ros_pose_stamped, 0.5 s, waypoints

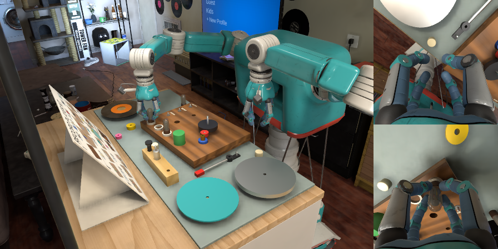R 571 -70 74, 0 1 -100, -92 -39 0, 21, tips 0 -17 122, 17 0 122, 0 17 122, -18 0 122. L 325 240 137, 0 -1 -100, 100 9 0, 32, tips 0 23 123, 22 0 123, 0 -22 123, -23 0 123. Base. Camera 823 894 584, -33 -81 -49, -91 41 -6
right_pose: {position: {x: 0.5706, y: -0.0705, z: 0.0741}, orientation: {x: -0.833, y: 0.554, z: 0.003, w: 0.002}}
right_gripper: {position: 0.0206}
right_thumb: {thumb_x: 0.0000, thumb_y: -0.0166, thumb_z: 0.1217}
right_index: {index_x: 0.0167, index_y: 0.0000, index_z: 0.1219}
right_middle: {middle_x: 0.0000, middle_y: 0.0174, middle_z: 0.1217}
right_ring: {ring_x: -0.0179, ring_y: 0.0000, ring_z: 0.1220}
left_pose: {position: {x: 0.3248, y: 0.2400, z: 0.1367}, orientation: {x: 0.675, y: 0.737, z: 0.000, w: 0.003}}
left_gripper: {position: 0.0315}
left_thumb: {thumb_x: 0.0000, thumb_y: 0.0225, thumb_z: 0.1230}
left_index: {index_x: 0.0222, index_y: 0.0000, index_z: 0.1228}
left_middle: {middle_x: 0.0000, middle_y: -0.0224, middle_z: 0.1231}
left_ring: {ring_x: -0.0228, ring_y: 0.0000, ring_z: 0.1233}
base: {forward: 0.0000, left: 0.0000, turn_left: 0.000}

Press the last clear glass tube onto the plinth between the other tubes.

right_pose: {position: {x: 0.5665, y: -0.0796, z: 0.1241}, orientation: {x: -0.836, y: 0.549, z: -0.002, w: 0.000}}
right_gripper: {position: 0.0207}
right_thumb: {thumb_x: 0.0000, thumb_y: -0.0165, thumb_z: 0.1217}
right_index: {index_x: 0.0165, index_y: 0.0000, index_z: 0.1222}
right_middle: {middle_x: 0.0000, middle_y: 0.0173, middle_z: 0.1218}
right_ring: {ring_x: -0.0173, ring_y: 0.0000, ring_z: 0.1219}
left_pose: {position: {x: 0.3254, y: 0.2404, z: 0.1375}, orientation: {x: 0.675, y: 0.737, z: 0.000, w: 0.003}}
left_gripper: {position: 0.0320}
left_thumb: {thumb_x: 0.0000, thumb_y: 0.0228, thumb_z: 0.1231}
left_index: {index_x: 0.0226, index_y: 0.0000, index_z: 0.1232}
left_middle: {middle_x: 0.0000, middle_y: -0.0229, middle_z: 0.1235}
left_ring: {ring_x: -0.0223, ring_y: 0.0000, ring_z: 0.1236}
base: {forward: -0.0001, left: 0.0000, turn_left: -0.001}
